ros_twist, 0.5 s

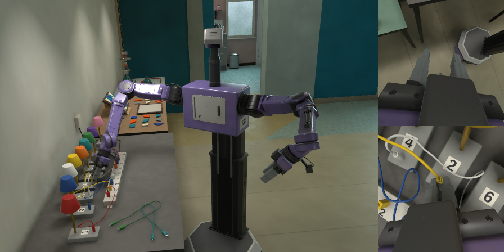R 570 -467 883, 56 -13 -82, -22 -97 0, 10. L 527 466 1118, 6 -64 -77, -99 -15 5, 40. Base. Camera 1607 829 1757, -78 -51 -36, -53 85 -4

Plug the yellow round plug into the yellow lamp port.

right_twist: {linear: {x: 0.000, y: -0.001, z: -0.013}, angular: {x: 0.00, y: 0.00, z: 0.00}}
right_gripper: {position: 0.000}
left_twist: {linear: {x: 0.000, y: 0.000, z: 0.000}, angular: {x: 0.00, y: 0.00, z: 0.00}}
left_gripper: {position: 0.040}
cmd_vel: {linear: {x: 0.000, y: 0.000}, angular: {z: 0.000}}
